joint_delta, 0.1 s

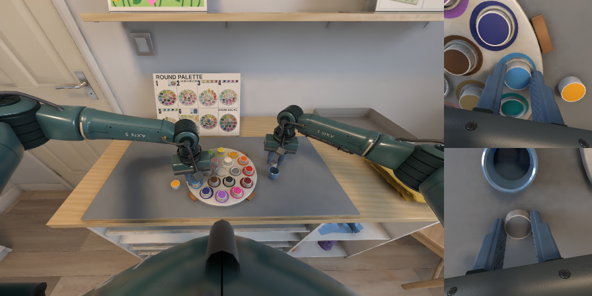R joints 73 40 -81 85 -102 87 -125, 515 -214 854, 0 0 -100, 17 99 0, 29. L joints 95 30 -110 107 -91 72 -93, 414 94 866, 0 0 -100, -17 98 0, 28. Torso joints 375. Base. Head 0 43. Camera 110 0 1309, 73 0 -68, 0 -100 0

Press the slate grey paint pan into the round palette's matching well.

R502500501500501501500472 L503499502500507505498472 T499 B500500500 E499500
